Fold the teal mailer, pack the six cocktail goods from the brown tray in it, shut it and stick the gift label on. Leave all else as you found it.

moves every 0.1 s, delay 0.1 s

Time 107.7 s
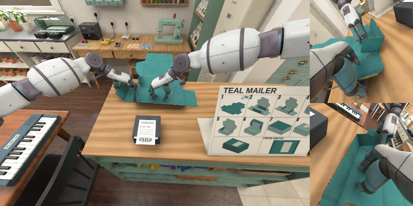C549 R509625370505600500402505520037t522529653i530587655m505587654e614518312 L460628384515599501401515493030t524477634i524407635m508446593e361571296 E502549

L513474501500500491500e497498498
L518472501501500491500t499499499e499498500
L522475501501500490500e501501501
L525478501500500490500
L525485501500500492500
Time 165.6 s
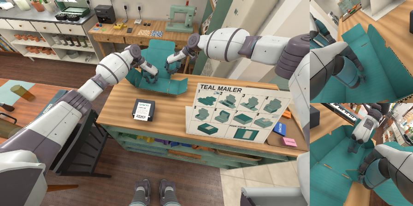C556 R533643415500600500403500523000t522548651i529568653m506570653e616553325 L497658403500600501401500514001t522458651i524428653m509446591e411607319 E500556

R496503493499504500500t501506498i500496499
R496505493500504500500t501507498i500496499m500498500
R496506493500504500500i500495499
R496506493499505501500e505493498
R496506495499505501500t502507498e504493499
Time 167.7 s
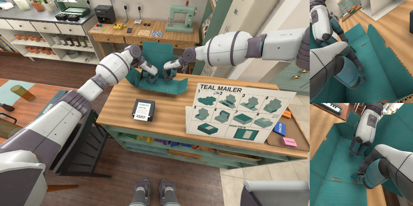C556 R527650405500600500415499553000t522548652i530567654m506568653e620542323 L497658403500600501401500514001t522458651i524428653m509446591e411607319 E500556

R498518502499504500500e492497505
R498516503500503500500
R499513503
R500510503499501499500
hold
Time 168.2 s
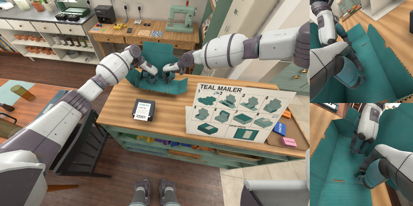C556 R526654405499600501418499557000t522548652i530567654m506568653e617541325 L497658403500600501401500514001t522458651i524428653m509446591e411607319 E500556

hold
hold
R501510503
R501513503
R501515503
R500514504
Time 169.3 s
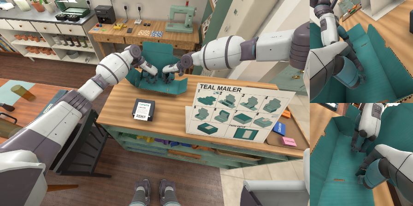C556 R526657406500600501418499557000t522548652i530567654m506568653e616542326 L497658404500600502401500514001t522458651i524428653m509446591e411607319 E500556

R502523503 L499528499
hold
hold
hold
L498527501
hold
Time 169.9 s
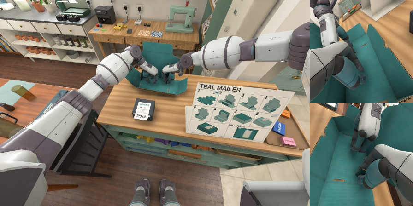C556 R526657406500600500418500557000t522548652i530566653m506568654e616543327 L497658404500600502401500514002t520459651i524428653m509446591e411607320 E500556

R502524503 Le493499499
R502523503 Le486489503
Le485484505
R502522503 Le486483505
Le488482506
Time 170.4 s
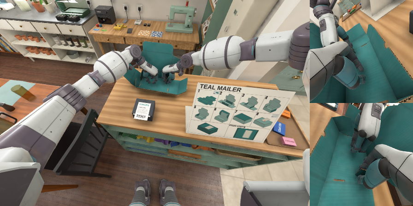C556 R526657406500600500418500557000t522548652i530566653m506568654e616543327 L497658404500600501401499514002t520459651i524428653m509446591e407601323 E500556

L497526501e489482506
Le491482506
Le493482506
L498526502e495482506
R502523503 Le497482506
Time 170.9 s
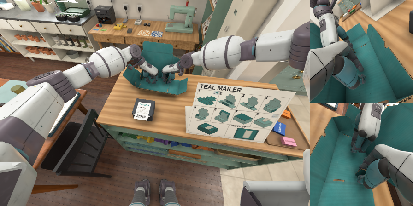C556 R526656406500600500418500557000t522548652i530566653m506568654e616543327 L497658403500600501401500515002t520459651i524428653m509446591e401586328 E500556

Le499483506
Le500483506
R502524503 Le501485505
R502525503 L497526502
hold
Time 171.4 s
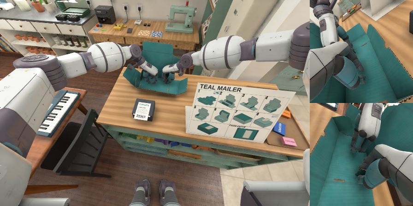C556 R526657406500600500418500557000t522548652i530566653m506568654e616543327 L497658403499600501401499515002t521459651i525428653m509446591e400572333 E500556

hold
L498511502499499500500e496500498
L497497502e492492498
R502525502 L497484502e489487498
R502524502 L495472503500499499500e487482497
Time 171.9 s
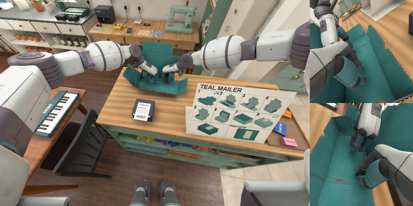C556 R525656405500600500418500557000t523547652i530566653m506567653e616542325 L496656401499600501401499514009t521463653i523421655m509446591e398569332 E500556

R502523501 L490471502497494499500t500504500i499496500m500500501e485482495
L485473502494489499500t500509500i499491500m500500502e482483493
L482475501492487498500t500513500i499488500e480484492
R502525501 L480476501492486498500i499490500
R502526501 L478477501492486499500
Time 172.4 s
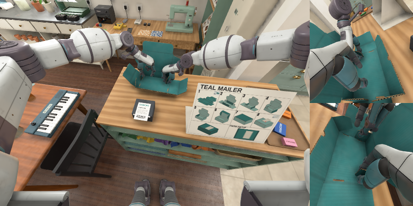C556 R525656405500600500418500557000t523547652i530566653m506567653e616542325 L489637401501600495400501498025t521473653i522410655m509446593e389559329 E500556

L478480501492486499500
L477484502492487499500
L476488503492487499500e482489488
R502527501 L474493503491486496500t500504500i500497500e481493486
L473496504490485494500t500507500i500493500e479500484
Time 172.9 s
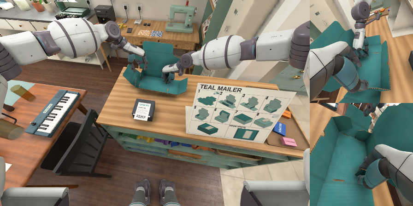C556 R525657405500600500418500557000t523547652i530566653m506567653e616542326 L477625401506598483404501473030t521477653i522407655m509446593e377551324 E500556

L471502504490484493500t500509500i500492500e478506482
L471505504491485492500e478508481
R502526501 L470507504491485492500
L469510504490485493500
L469511504490485493500
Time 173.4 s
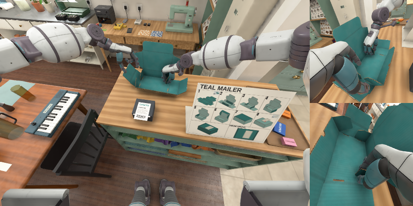C556 R525657405500600500418500557000t523547652i530566653m506567653e616542326 L463623400525593472416506446043t521486653i522398655m509446593e366553314 E500556

R502525501 L470510504491485493500
L470511503491484492500e482505479
L470510503491484492500
L470511503491485493500
L473514502491485493500
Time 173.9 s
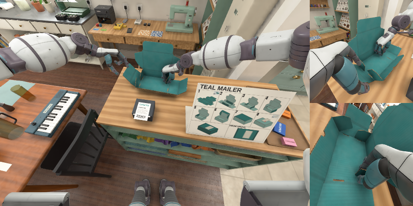C556 R525657405500600500418500557000t523547652i530566653m506567653e616542326 L448625400545583467436505424044t521486653i522398655m509446593e356556304 E500556

L476514503491485493500
L479516502492485492500
L481520502494486491500
L484523501496487489500
R502524501 L488525501497488488500e493526480
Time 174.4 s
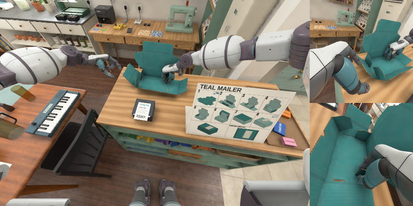C556 R525657405500600500418500557000t523547652i530566653m506567653e616542326 L437631400565571472458502409044t521486653i522398655m509446593e349561294 E500556

L491527500497488488500e495532479
L493529500497488488500e497535478
L495529500497488488500e500536478
L498530500497488488500e502537478
L501529499498488489500e504537479
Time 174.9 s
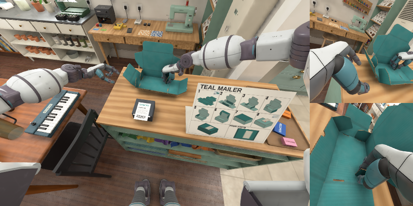C556 R525656405500600500418500557000t523547652i530566653m506567653e616542326 L434642398583553484480503402044t521486653i522398655m509446593e347576283 E500556

L505528499498492493500e506532484
L510524500e509527492
L515523501e510524497
L516522500e510521497
L510516501
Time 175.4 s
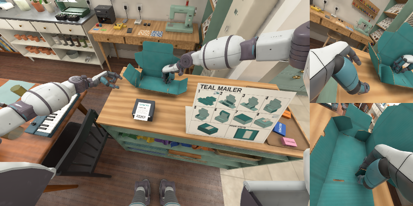C556 R525656405500600500418500557000t523547652i530566653m506567653e616542326 L438653397588546491489503401044t521486653i522398655m509446593e350592276 E500556

hold
hold
hold
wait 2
L501504505
L501506506
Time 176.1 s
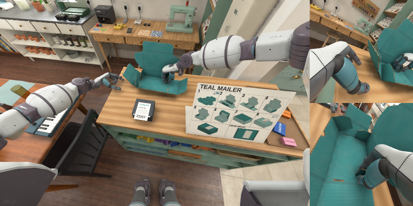C556 R525657405500600500418500557000t523547652i530566653m506567653e616542326 L440655396588546492489503401044t521486653i522398655m509446593e352595276 E500556

L501506506
hold
L500504504
hold
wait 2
Le503510495
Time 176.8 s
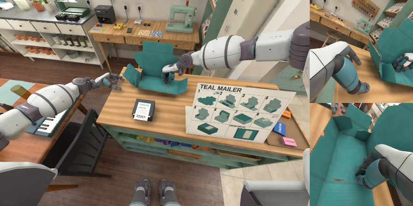C556 R525657405500600500418500557000t523547652i530566653m506567653e616542326 L440656397588546492489503401044t521486653i522398655m509446593e353596276 E500556

Le507519491
L501504503e509522490
R502523501 Le510522491
Le511523491
Le513524491
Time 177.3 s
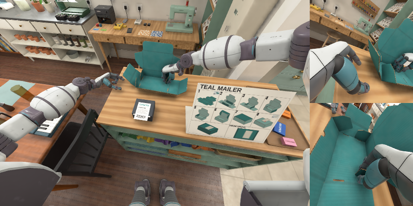C556 R525657405500600500418500557000t523547652i530566653m506567653e616542326 L440656397588546492489503401044t521486653i522398655m509446593e356604272 E500556

Le515524491
Le517525492
L501504503500501500500e518526492
Le520526493
Le523526493
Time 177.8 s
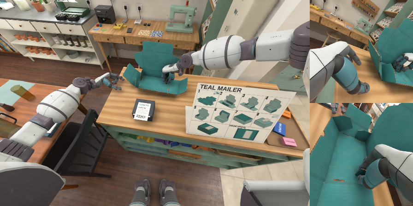C556 R525656405500600500418500557000t523547652i530566653m506567653e616542326 L440656397588546492489503401044t521486653i522398655m509446593e364617268 E500556

L501503504e525526494
L504504502e523523496
L513504501499501500500e514513499
L520502501499502500500e507505502
L523503499498503501500
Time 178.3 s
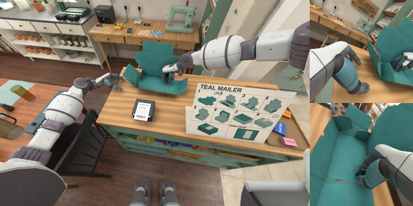C556 R525656405500600500418500557000t523547652i530566653m506567653e616542326 L442656396588546491488503401044t521486653i522398655m509446593e374628265 E500556

L523503498498503501500
L522502499499503501500
L521502500501502502500
L516499499507499505500
L512497499512497508500
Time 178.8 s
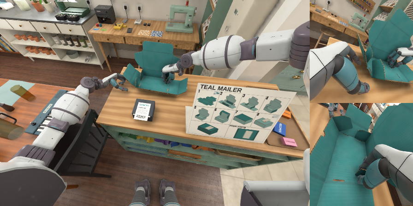C556 R525656405500600500418500557000t523547652i530566653m506567653e616542326 L454655394587548487484502401044t521486653i522398655m509446593e376629266 E500556

L510497498514496510500
L510498498513495510500
L511500497509491510500
L512500497506488509500
L513499496505488509500
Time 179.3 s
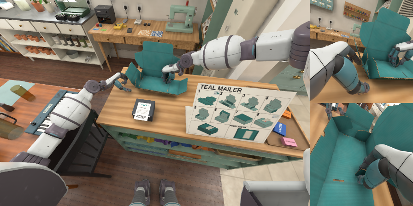C556 R525656405500600500418500557000t523547652i530566653m506567653e616542326 L459653392577563507491522403044t521486653i522398655m509446593e373629258 E500556

L513500496505488509500i499500499
L513501497505487509500
L513501499504487509500
L512500504502489509500
L512501508500490509500
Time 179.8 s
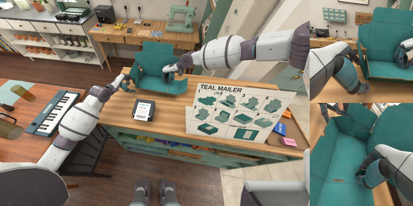C556 R525656405500600500418500557000t523547652i530566653m506567653e616542326 L464651390562572530509531405045t521487653i520397654m509446593e384640248 E500556

L512501510499491509500i501500501
L512501511497492509500
L509499515493496509500
L506498516490499507500
L503500512493500504500i501500500
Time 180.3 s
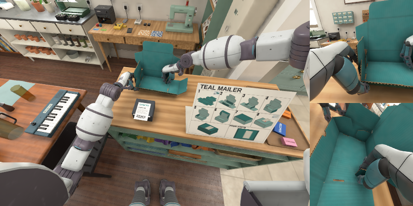C556 R525656405500600500418500557000t523547652i530566653m506567653e616542326 L469650393546582535517531406045t521487653i521398655m509446593e402649251 E500556

hold
hold
Lt501499500
L501503505
L504500507499499501500
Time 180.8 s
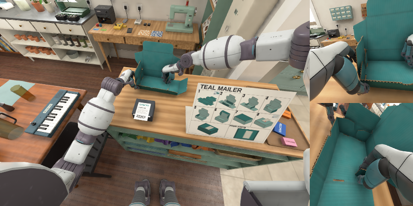C556 R525656405500600500418500557000t523547652i530566653m506567653e616542326 L470649395543585531516526405045t521487653i521397655m509446593e403648256 E500556

L507497509501498503500
L508494508505497505500
L507493505508497506500t501498500
L505493501510497506500
L503493499512498505500t502497500i500501500
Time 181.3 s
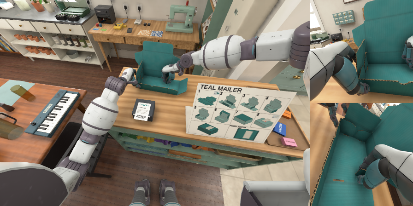C556 R525656405500600500418500557000t523547652i530566653m506567653e616542326 L472646397536585538518533407046t520488653i522397655m509446593e408649256 E500556

L503495498513498505500t502497501
L503496499511500505500
L504498501507505504500
L505501504504510503500t502497500
L505502505503512503500t502497500
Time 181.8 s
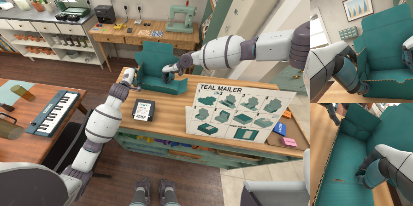C556 R525656405500600500418500557000t523547652i530566653m506567653e615542326 L473641395529579554514552416045t521487654i521398655m509446593e409652249 E500556

L504502504502510502500t501498500i500503500
Lt501495500i501506500m500500498
L502502504500502500500t500496500m500501496
Lt500495500i501506500
Lt501496500i501504500m500500496
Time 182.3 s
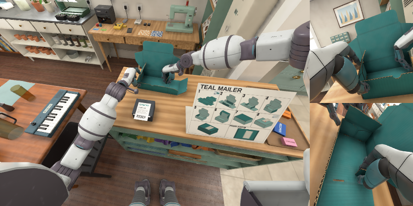C556 R525656405500600500418500557000t523547652i530566653m506567653e616542326 L475641395533578553501556417043t521486654i521401655m509446591e399647252 E500556

Lt501497500i500502500m500500496
Li500501500m500499497
Lt501499500i501500500m499500500
Li501500500m500500502e488493505
Lm500500503e474485510
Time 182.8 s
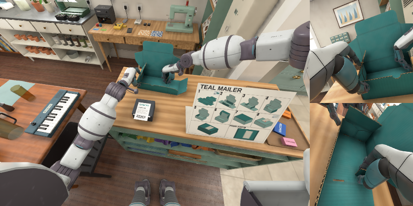C556 R525656405500600500418500557000t523547652i530566653m506567653e616542326 L475640395534578553501556417042t521486654i521401655m509446586e399647252 E500556

Le467479514
Lm500500502e467477515
L499504504m500500502e468476516
Le470475516
L500503504499500500500i499500500e472474517
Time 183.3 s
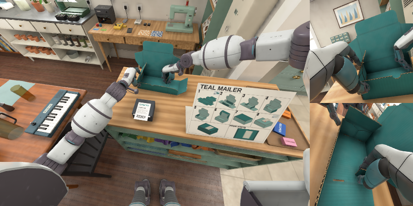C556 R525656405500600500418500557000t523547652i530566653m506567653e616542326 L475641395534578553501556417042t521486654i522401655m509446589e384637259 E500556

L500503504m500500501e474473518
Le475473518
L499504504t500499500i501500500e482479513
hold
hold
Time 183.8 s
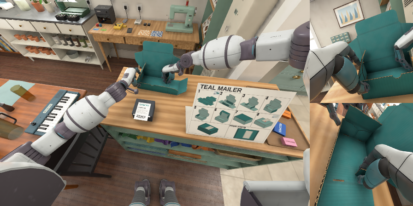C556 R525656405500600500418500557000t523547652i530566653m506567653e616542326 L475641395533578553501556417043t522486654i521400655m509446591e372624268 E500556

hold
L501503504499501501500
L503503505498504503500i500501500
L505504506498507505500
L506503507497508506500
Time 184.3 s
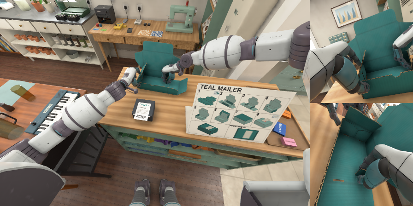C556 R525657405500600500418500557000t523547652i530566653m506567653e616542326 L475641396533579551497555416043t521486654i521400655m509446591e371622269 E500556

L507504507496508506500
L511506508492506509500
L513509508489503512500
L513510508488501512500
L510510507488500511500
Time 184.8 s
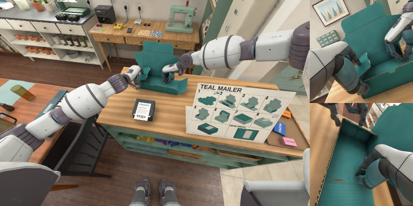C556 R526657406500600500418500557000t523547652i530566653m506567653e616543326 L480642397524589539481544412044t520488654i521400654m509446591e369613282 E500556

L507509507489500510500
L506508507490499509500e511489526
L504509507490498508500
L504510507490498508500
L503511507490498508500
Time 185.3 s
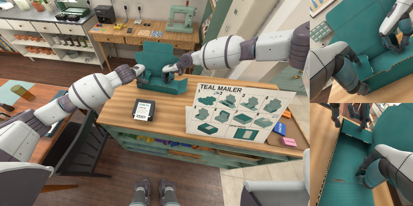C556 R525657405500600500418500557000t523547652i530566653m506567653e616542326 L482645398508597524477525406044t520488654i521400654m509446591e374607295 E500556

L502511507491498509500
L500512508489497509500
L497513509488496509500
L495511509489496509500
L493508508491497507500
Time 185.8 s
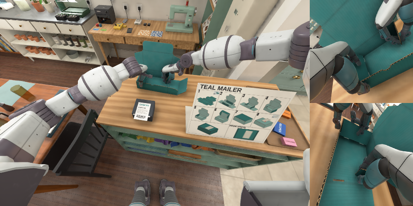C556 R525656405500600500418500557000t523547652i530566653m506567653e616542326 L481649398492599508478506403044t522488654i522400655m509446591e382604304 E500556

L495506506494498504500
hold
hold
hold
L496504504
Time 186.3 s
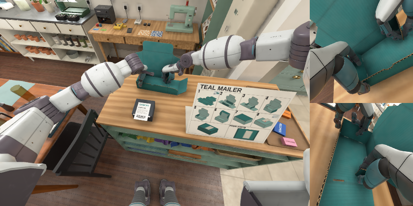C556 R525656405500600500418500557000t523547652i530566653m506567653e616542326 L480649399487599502480499402044t522487654i522400655m509446591e385603308 E500556

L493504503
L492504504
L494504504
L495504505
L495503505
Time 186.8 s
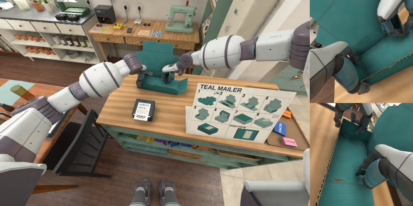C556 R525656405500600500418500557000t523547652i530566653m506567653e616542326 L478649399487599502480499402043t522487654i522400655m509446591e384603307 E500556

hold
hold
L497504504
hold
hold
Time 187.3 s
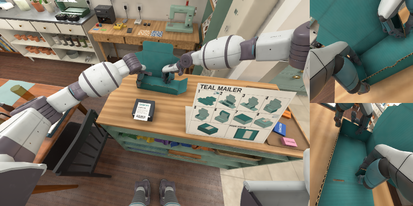C556 R525656405500600500418500557000t523547652i530566653m506567653e616542326 L477649399487599502480499402043t522487654i523400655m509446591e383602307 E500556

hold
L497506504
L496509504
L495511505
L494512505
L494513505499499501500
L494514505
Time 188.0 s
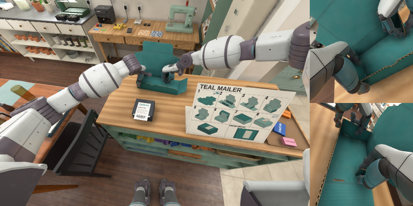C556 R525657406500600500418500557000t523548652i530566654m506567654e615543326 L477650399487599503479500402042t522487654i523401655m509446591e383603307 E500556

L493515505
R502524501 L493516504
L493517504
hold
hold
